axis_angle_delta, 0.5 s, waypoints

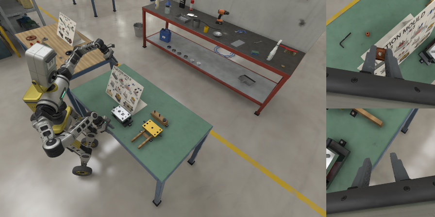R 459 -200 1010, 50 0 -87, 0 -100 0, 38. L 432 415 1179, 55 -7 -83, -15 -99 -1, 18. Base. Camera 736 -887 2108, 8 63 -77, 100 -5 7

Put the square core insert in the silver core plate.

right position: 0.0 0.0 0.0
left position: 3.6 -19.3 -3.4; rotation: -0.03 0.01 -1.00 16.7; gripper: 0.0
base: 0.0 0.0 0.0
